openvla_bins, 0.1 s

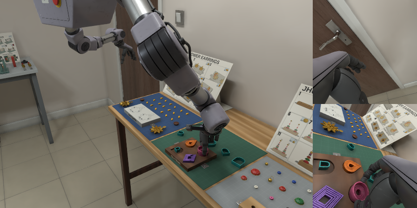R 188 173 934, 2 90 44, 13 -44 89, 22, tips 15 21 124, 23 73 125, 5 44 70, -11 40 62, -27 38 56. L -198 -309 1679, 2 90 44, -67 34 -66, 96, tips 15 12 123, 26 -105 124, 5 -106 125, -16 -106 122, -40 -102 103. Base. Camera 614, -3 -90 -44

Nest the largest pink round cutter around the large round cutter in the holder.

128 130 129 128 128 128 20 128 128 128 128 128 128 128 128 128 128 128 128 128 128 128 128 128 128 128 128 128 255 128 128 128 128 128 128 128 128 128 128 128 128 128 128 128 128 128 128
